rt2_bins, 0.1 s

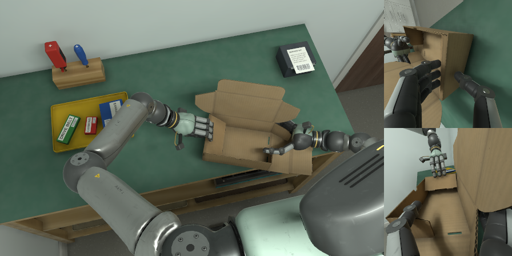R 452 -128 894, 38 92 -10, 92 -38 -4, 110, tips 0 -64 145, 23 64 147, 0 63 147, -23 63 147. L 504 95 893, -18 -69 -70, 25 66 -71, 26, tips 0 22 145, 23 -22 147, 0 -22 147, -23 -22 146. Base. Camera 48 245 2004, 40 -9 -91, -22 -98 0

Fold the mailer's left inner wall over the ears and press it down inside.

0 128 128 128 128 128 128 35 128 128 128 128 128 128 128 128 128 128 128 128 127 126 127 140 124 128 191 128 130 128 128 126 128 128 126 128 128 125 128 128 128 128
